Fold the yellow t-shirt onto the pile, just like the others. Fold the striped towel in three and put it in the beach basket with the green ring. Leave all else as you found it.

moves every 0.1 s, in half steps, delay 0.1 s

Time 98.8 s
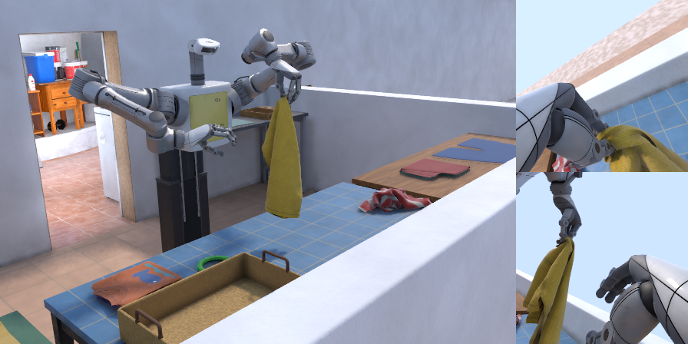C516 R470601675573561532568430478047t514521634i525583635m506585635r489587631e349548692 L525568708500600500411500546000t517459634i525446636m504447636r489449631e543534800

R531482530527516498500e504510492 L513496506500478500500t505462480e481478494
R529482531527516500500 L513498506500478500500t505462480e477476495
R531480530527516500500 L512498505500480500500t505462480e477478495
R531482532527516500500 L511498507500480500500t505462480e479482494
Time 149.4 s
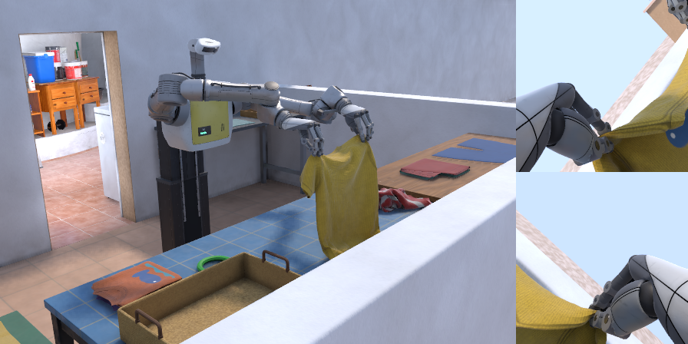C516 R546606659535587466573452452000t517541635i526554636m509555637r489551632e425552682 L594606709535587466468546583000t518456634i527445636m503450634r489450630e569600831

R460548538t505540479 L462546538501500502500t505464480
R462548538t505540479 L460548538t505464480
R461550536503500503500t505540479 L461550536503498501500t505464480
R463548535t505540479 L463550535t505464480e495532529
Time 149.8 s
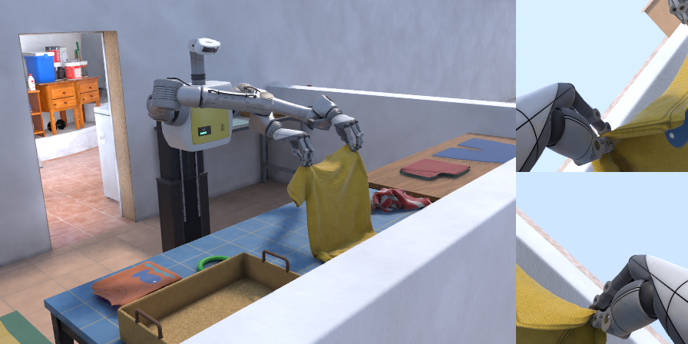C516 R538616667534588467573453450000t517541635i526554636m509555637r489551632e420556679 L586616716535587466467546583000t518456634i527445636m503450634r489450630e569608839

R461550536t505540479 L463550535503500501500t505464480
R461550536501502502500t505540479 L461550536t505464480
R462550538503502503500t505540479 L461548536501500502500t505464480
R462548538t505540479 L462548538t505464480
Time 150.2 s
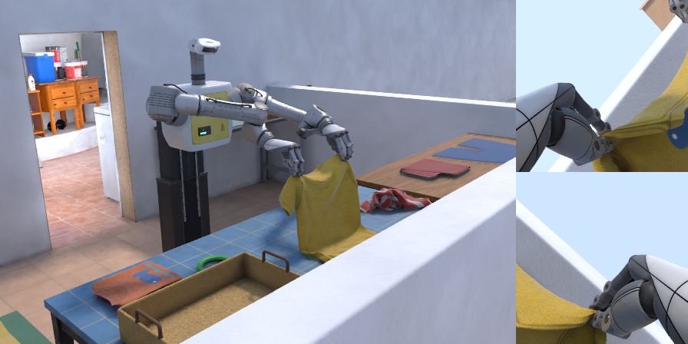C516 R530627675533589468573455449000t517541635i526554636m509555637r489551632e417561677 L578627724535588467467545583000t518456634i527445636m503450634r489450630e567616846

R461548536t505540479 L462550538t505464480
R463548535503502501500t505540479e503524497 L461550536503500501500t505464480
R464550537t505540479 L462550533t505464480
R462550538t505540479 L463548535t505464480e486530528
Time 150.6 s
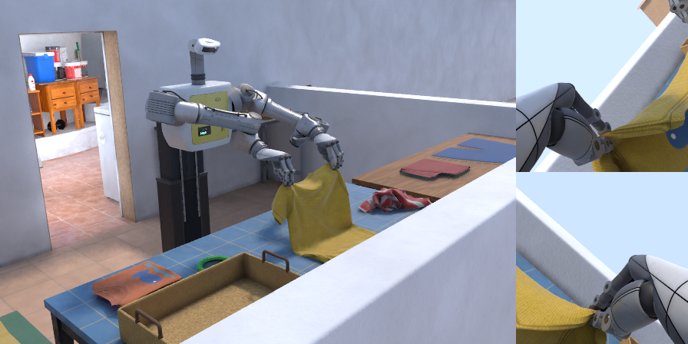C516 R523637681532590469573456448000t517541635i526554636m509555637r489551632e416566676 L571637731534588467466544583000t518456634i527445636m503450634r489450630e564625853

R461548536501500504500t505540479 L461548536501500502500t505464480e484530528
R463546535503502503500t505540479 L461548536t505464480
R463544535t505540479 L463546535t505464480
R463544535t505540479 L465544535503500501500t505464480
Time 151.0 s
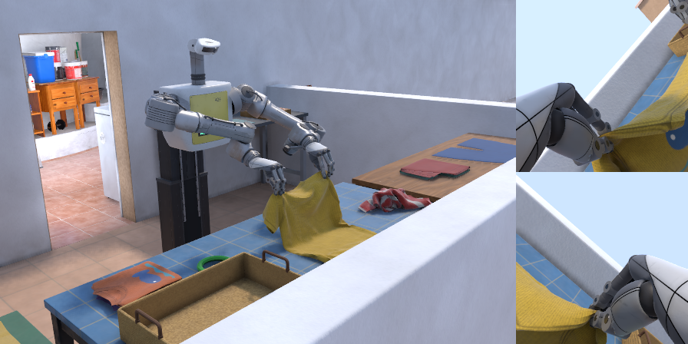C516 R516648689530591471574458447000t517541635i526554636m509555637r489551632e415572675 L563648738533589467466544583000t518456634i527445636m503450634r489450630e560632860

R463542535503500501500t505540479 L465542535t505464480
R469538533t505540479e523506505 L468536529t505464480
R480530528503500501500t505540479e561448518 L474526523501500502500t505464480
R488524529503500503500t505540479e622384551 L483520518t505464480
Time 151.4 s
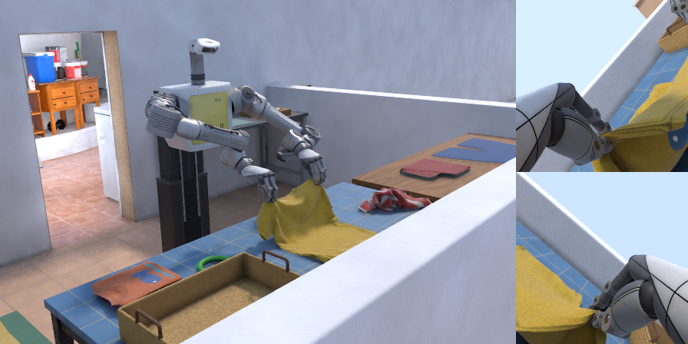C516 R508658697530591472573459446000t517541635i526554636m509555637r489551632e416577675 L555658746533589468465543584000t518455634i527445636m503450634r489450630e555639866

R485518519t505540479e657356588 L486518515t505464480
R482512508499502503500t505540479e658374613 L485520518t505464480
R475518512t505540479e659414633 L478524524t505464480
R466530524499504504500t505540479e643464630 L468534529t505464480
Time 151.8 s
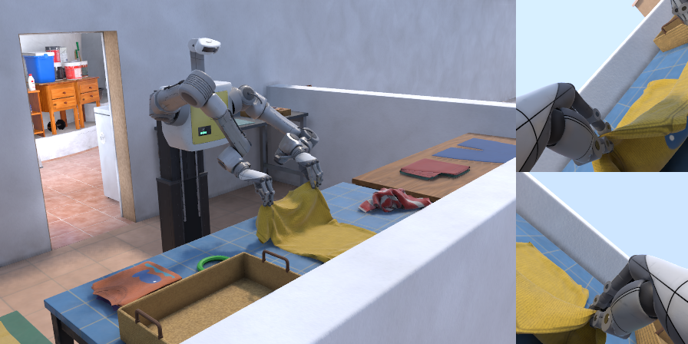C516 R505663701530592474574460446000t517541635i526554636m509555637r489551632e444553690 L552662749532589468465542583000t518455634i527445636m503450634r489450630e552642869

R463536529t505540479e602508593 L462540533503500501500t505464480
R464540531t505540479e567534556 L462542531t505464480
R473530521501502502500t505540479e536530528 L473528519t505464480
Rt505540479 Lt505464480
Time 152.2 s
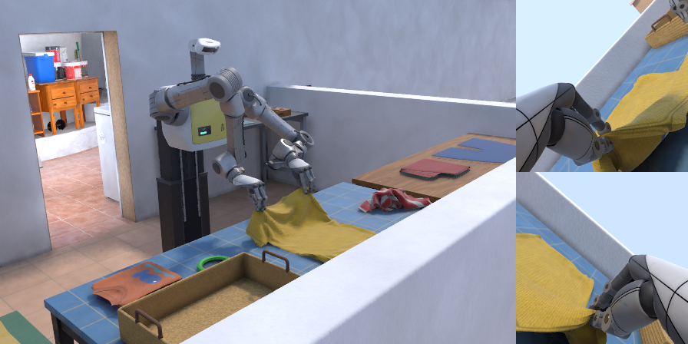C516 R497671707528592473574462444000t517541635i526554636m509555637r489551632e466552710 L545671756531590469464541584000t518455634i527445636m503450634r489450630e547647875

Rt505540479 Lt505464480
Rt505540479 L498498501t505464480
Rt505540479 Lt505464480
R496498501t505540479 Lt505464480
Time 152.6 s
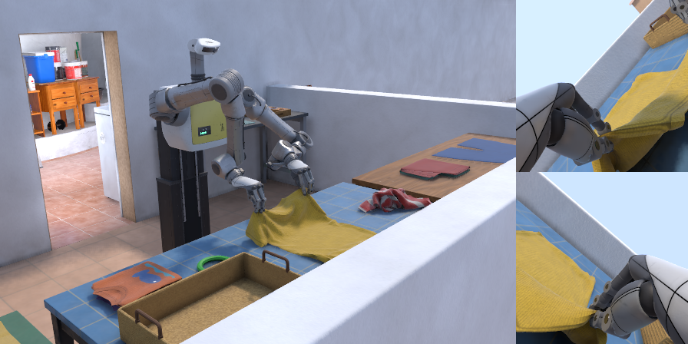C516 R497671707528592473573462444000t517541635i526554636m509555637r489551632e468553711 L545671756531590469464541584000t518455634i527445636m503450634r489450630e546648877

Rt505540479 Lt505464480
Rt505540479 Lt505464480
Rt505540479 Lt505464480
Rt505540479 Lt505464480
Rt505540479 Lt505464480
Rt505540479 Lt505464480
Rt505540479 Lt505464480
Rt505540479 Lt505464480
Rt505540479 Lt505464480
Rt505540479 Lt505464480
Rt505540479 Lt505464480
Rt505540479 Lt505464480
R498504507t505540479 L493504504500498500500t505464480
R498514520503504501500t505540479 L484514509501498502500t505464480
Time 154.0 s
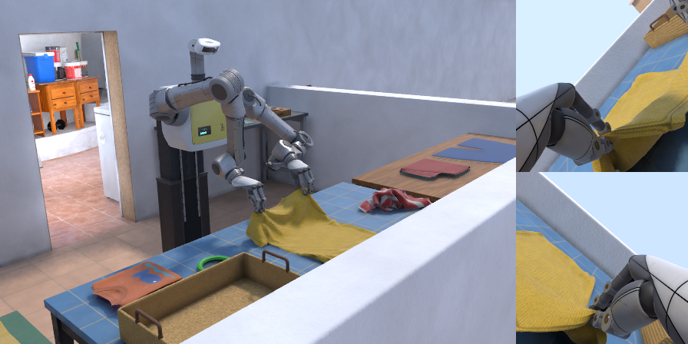C516 R497671707527592473574462444000t517541635i526554636m509555637r489551632e468553711 L545671756531590469464541584000t518455634i527445636m503450634r489450630e546648877

R497520530505506503500t505540479 L475522514t505464480
R498520534506504504500t505540479 L473522515501500502500t505464480e486512509
R498522532505502503500t505540479 L473524513501498502500t505464480e485512507
R496526533503502501500t505540479 L472526511t505464480
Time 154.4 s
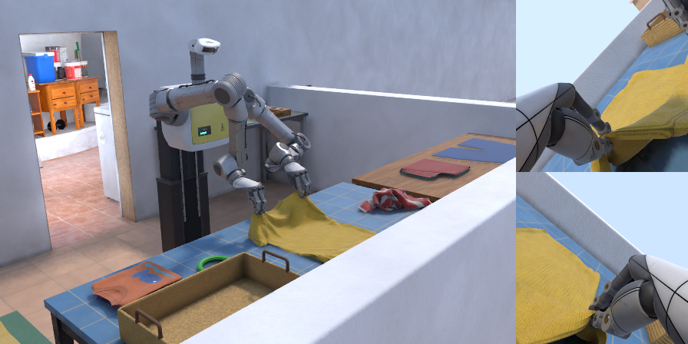C516 R497675712525594475572465441000t517541635i526554636m509555637r489551632e471557713 L541676759530590470463540584000t518455634i527445636m503450634r489450630e543650879

R496530533t505540479 L471528509t505464480
R494530533t505540479 L471528509t505464480
R494528533t505540479 L471528509t505464480
R494528533t505540479 L472528511t505464480
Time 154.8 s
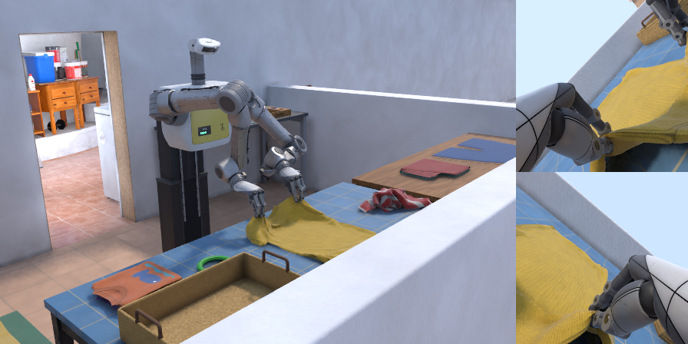C516 R497681720524594476572466440000t517541635i526554636m509555637r489551632e475565715 L535682761530591470462540583000t518455634i527445636m503450634r489450630e538654881

R492528528t505540479e498544488 L475526512t505464480
R483526518t505540479e488548477 L480524515t505464480
R474524511t505540479e489542480 L482522514t505464480
R471524509t505540479e498538494 L482524516t505464480
